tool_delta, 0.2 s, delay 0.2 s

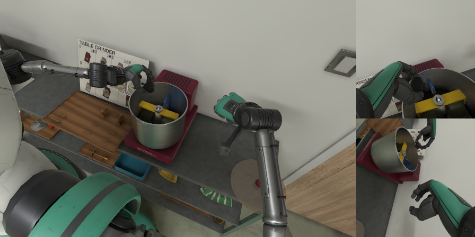R 208 472 391, 43 82 37, -66 1 75, 20, tips 15 30 124, 24 64 125, 6 64 125, -10 41 66, -21 39 59. L -81 513 568, 45 88 14, -28 29 -92, 39, tips 15 -19 124, 24 -73 125, 6 -74 125, -10 -43 56, -22 -42 51. Base. Camera 833, 6 78 62, 100 -8 0

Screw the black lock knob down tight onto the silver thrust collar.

R500500500500500500501t500500500i501500500r500500500l500500499 L536518530489475487485t501486498i499507499m500507499r500501500l500500500 B500500500
